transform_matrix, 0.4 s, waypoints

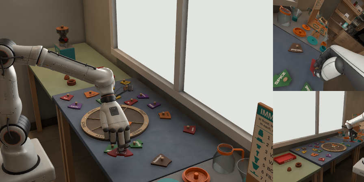R 430 -296 854, 1 -1 -100, -16 -99 1, 3, tips 21 53 176, 34 78 178, 9 78 178, -14 60 82, -31 59 74. Base. Camera -115 -1390 1696, 45 78 -43, 87 -50 -1
matrix: 0.988 -0.157 0.005 0.430 -0.157 -0.988 -0.006 -0.296 0.006 0.005 -1.000 0.854; gripper: 0.003; thumb: 0.021 0.053 0.176; index: 0.034 0.078 0.178; middle: 0.009 0.078 0.178; ring: -0.014 0.060 0.082; little: -0.031 0.059 0.074
base: 0.000 0.000 0.000

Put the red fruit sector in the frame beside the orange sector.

matrix: 0.991 0.136 0.008 0.453 0.136 -0.991 -0.004 -0.256 0.007 0.005 -1.000 0.860; gripper: 0.000; thumb: 0.022 0.058 0.175; index: 0.033 0.076 0.177; middle: 0.009 0.076 0.177; little: -0.030 0.059 0.074
